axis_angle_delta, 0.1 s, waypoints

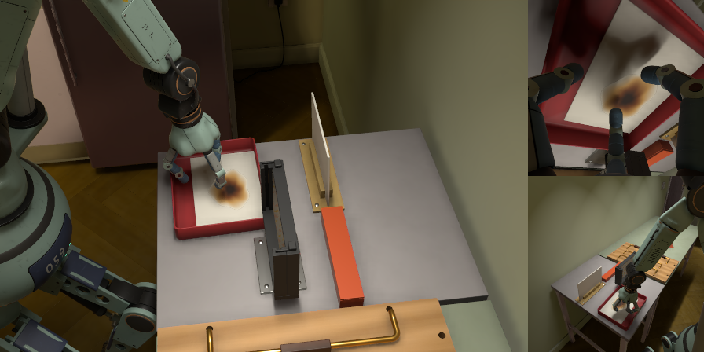R 275 214 40, 14 7 -99, 89 42 16, 67, tips 0 -47 145, 34 20 146, -33 19 146. Camera 669 -610 970, -22 66 -72, 96 29 -3

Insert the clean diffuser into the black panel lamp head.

position: -0.1 0.0 0.0; rotation: 0.43 -0.90 0.10 0.4; gripper: 6.2; thumb: 0.0 0.8 0.1; index: 0.0 0.0 0.0; middle: -0.1 0.1 0.0
